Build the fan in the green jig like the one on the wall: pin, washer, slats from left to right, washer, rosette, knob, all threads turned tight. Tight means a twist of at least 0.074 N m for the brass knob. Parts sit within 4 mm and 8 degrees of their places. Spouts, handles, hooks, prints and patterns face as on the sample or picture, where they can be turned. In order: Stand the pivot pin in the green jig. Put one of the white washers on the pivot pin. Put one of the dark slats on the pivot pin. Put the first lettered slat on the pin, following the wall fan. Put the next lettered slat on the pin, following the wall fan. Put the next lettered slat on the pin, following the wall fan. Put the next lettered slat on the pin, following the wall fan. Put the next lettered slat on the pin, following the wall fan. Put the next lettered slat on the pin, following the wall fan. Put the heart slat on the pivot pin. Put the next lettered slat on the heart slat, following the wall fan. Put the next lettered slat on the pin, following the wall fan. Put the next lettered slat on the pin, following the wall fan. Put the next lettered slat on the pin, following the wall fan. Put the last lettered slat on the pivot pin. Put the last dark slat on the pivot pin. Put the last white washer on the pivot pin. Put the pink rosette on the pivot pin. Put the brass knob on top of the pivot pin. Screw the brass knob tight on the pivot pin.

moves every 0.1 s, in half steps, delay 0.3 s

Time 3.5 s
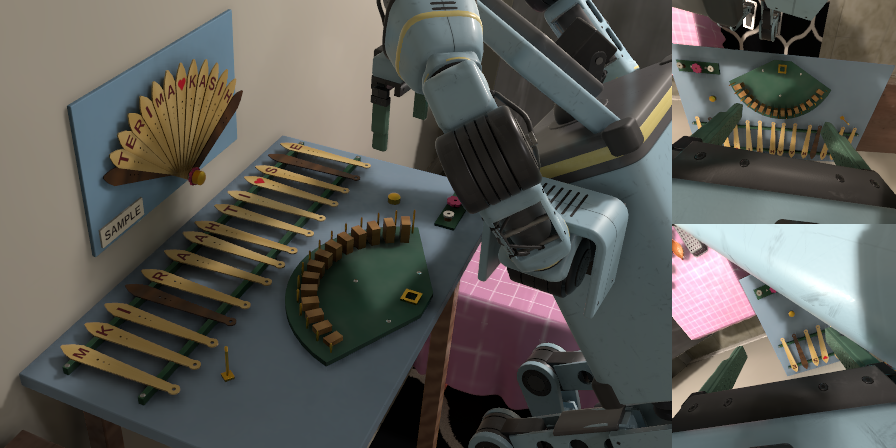C535 R549646594500600500445500416110e604627635 L528649520500600501446501416110e547619449

hold
B500501501
B499505502
B498511504
B496517506
B495522509
B495526511
B494529512
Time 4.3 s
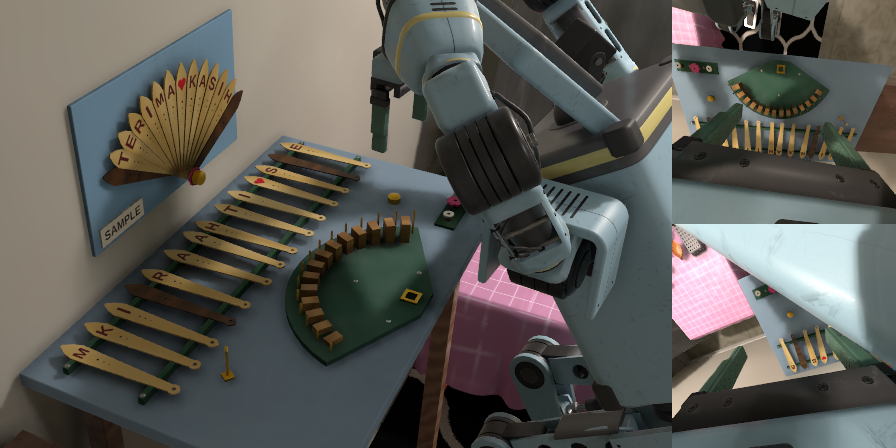C535 R548646592500600500446500416110e602627633 L528649518500600500446501416110e546619447

B493532512
B492535513
B492536515
B492536515
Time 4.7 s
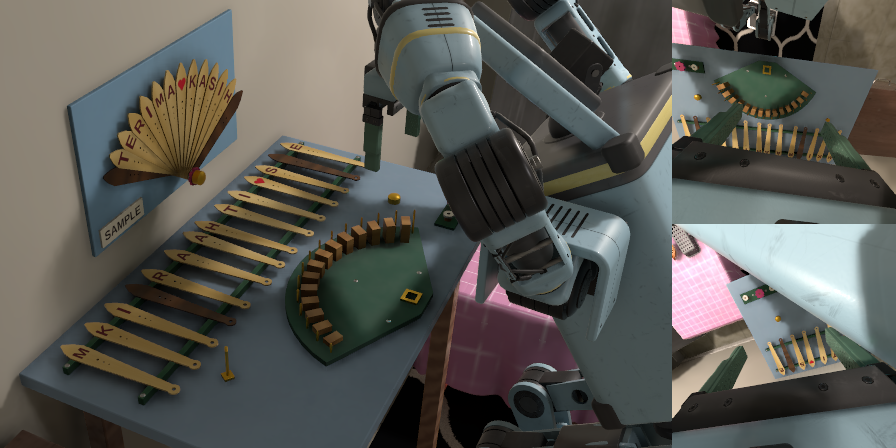C535 R542646578500600500448500414110e595627622 L524649504500600501449501414110e545619434

B492537515
B493536514
B493534514
B493530512
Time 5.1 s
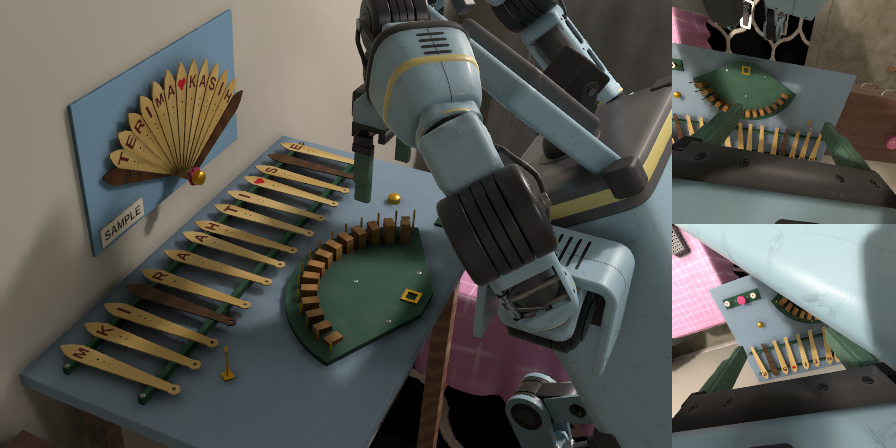C535 R535646559500600500452500412110e586627605 L520649484500600501452501412110e544619415

B494527511
B495523509
B496519508
B497514506
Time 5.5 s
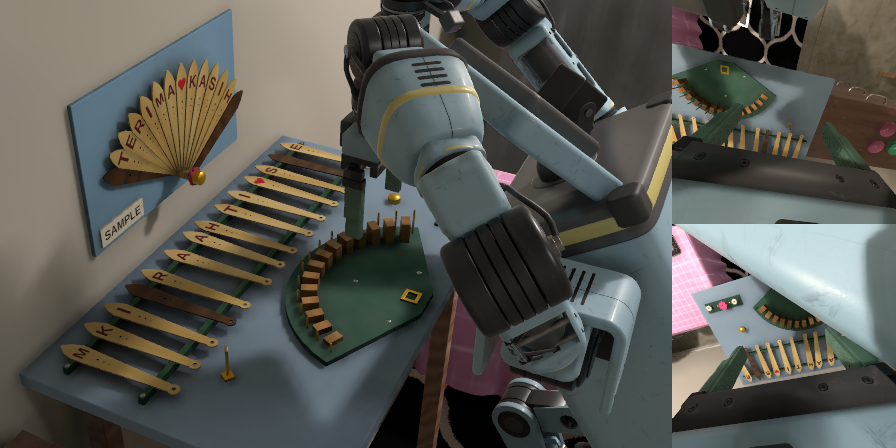C535 R528646541500600500456500410110e577627589 L516649465500600501456501410110e543619398

B499508503
hold
hold
hold
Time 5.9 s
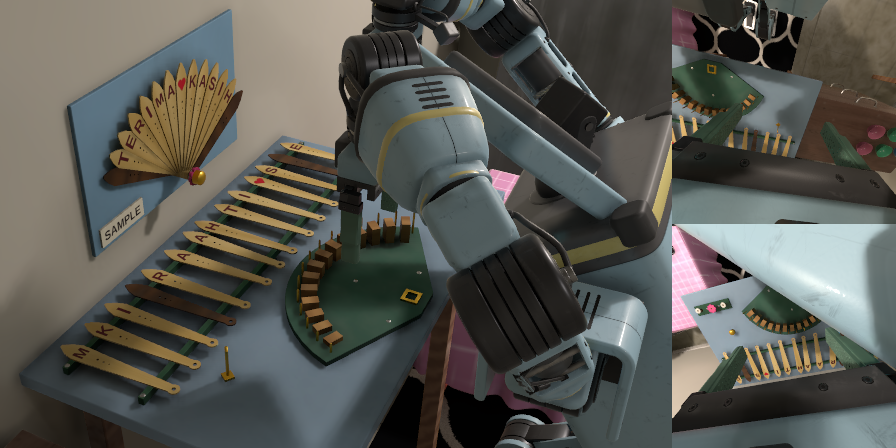C535 R525646530500600500458500409110e573627579 L515649454500600501458501409110e543619387

hold
hold
hold
hold
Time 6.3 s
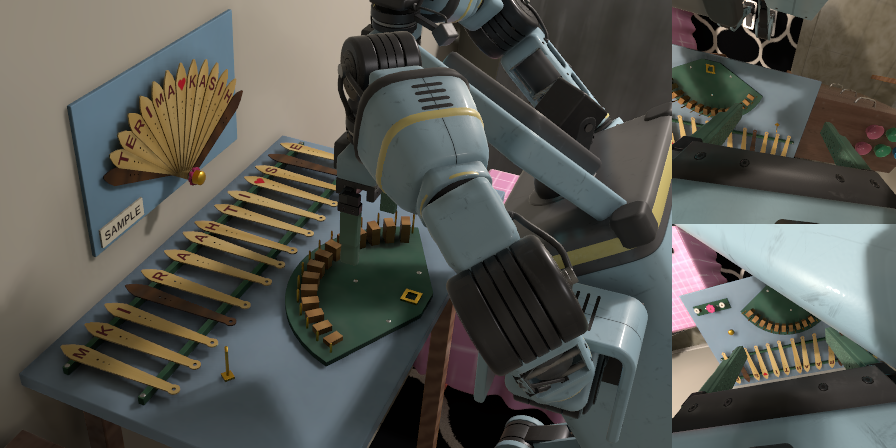C535 R525646530500600500458500409110e573627579 L515649454500600501458501409110e543619387

hold
L499500498
L496500493
L492500488503498501500
L490500482504496501500e509508484
L487500475506496500500e514510478
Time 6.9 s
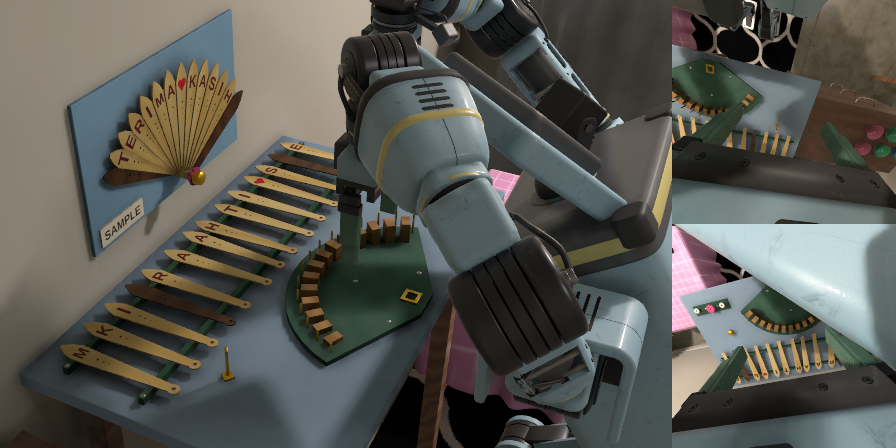C535 R525646530500600500458500409110e572627579 L515649453500600501458501409110e543619386

L483500470507494502500e512514475
L480500465507494502500e511518471
L479504458509494501500e512524468
L478506453509494501500e515528463
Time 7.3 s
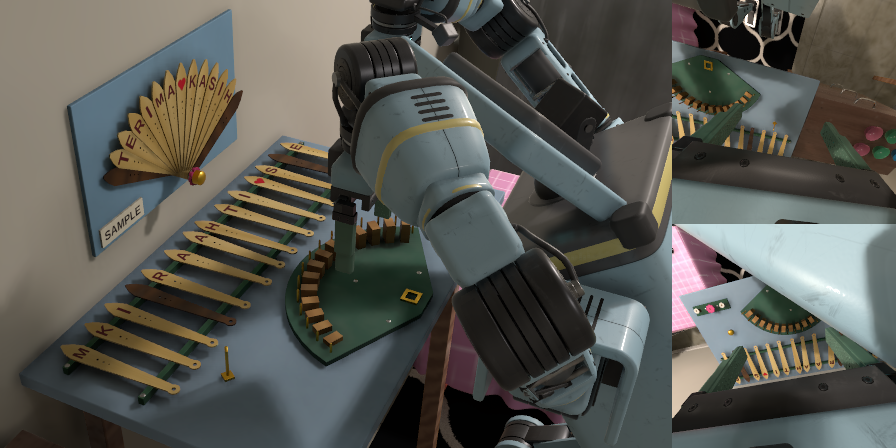C535 R525646530500600500458500409110e572627579 L513649450500600504460503408110e544621383

L476510449511494501500e514532461
L473512446513494500500e514536459
L472518444513494500500e511542458
L472524444513496500500e509548459
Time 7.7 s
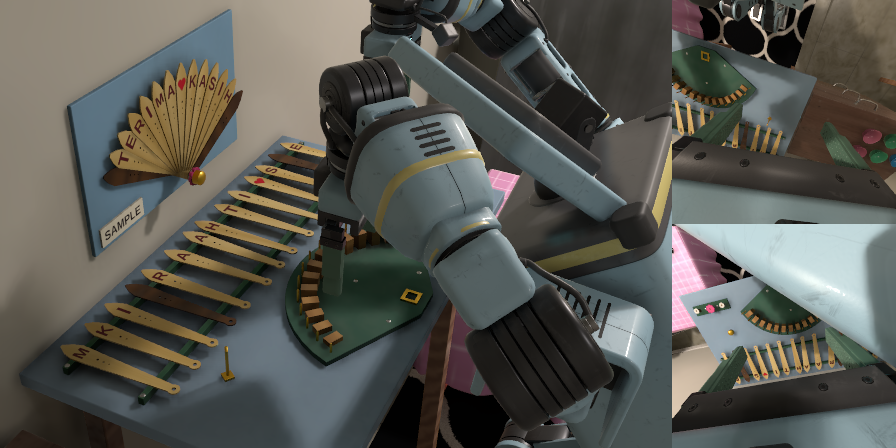C535 R525646530500600500458500409110e572627579 L508650441499599510464509407110e547626376

L473530446515498499500e507552459
L474536448515498499500e506556462
L472544450514500497500e500560464
L473550457514504497500e495564468
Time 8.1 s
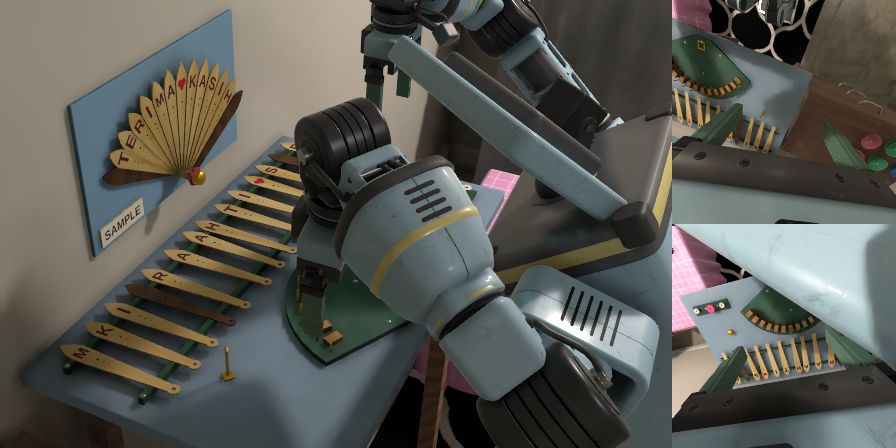C535 R525646530500600500458500409110e572627579 L503654429498598520468518407110e549635367

L471554465514506497500e491566473
L472560474514508497500e484570478
L471564484513512495500e478568484
L471566495513514495500e473566490
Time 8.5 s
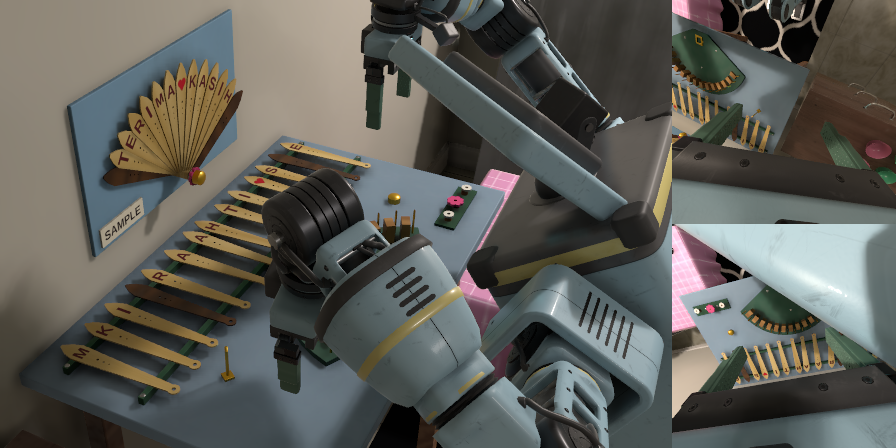C535 R525646530500600500458500409110e573627579 L497663419500595531467530410110e549648359

L473566507512516498500e469566496
L473566520510520499500e463564502
L474564530508524497500e453556512
L475560538506524498500e450552515
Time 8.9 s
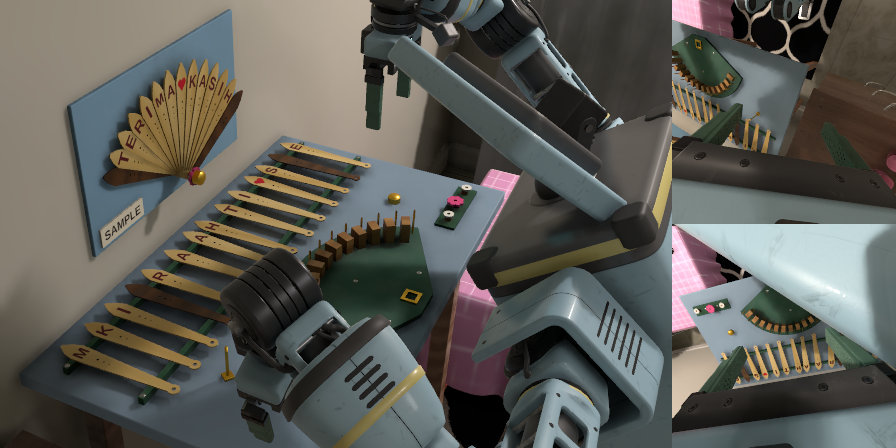C535 R525646530500600500458500409110e572627579 L491677415506591541461540417110e545663356

L476556546504524501500
Re500500500 L474550555503524501500e443540530
L474546562501524502500e440532535
L475538570497524503500e436520543
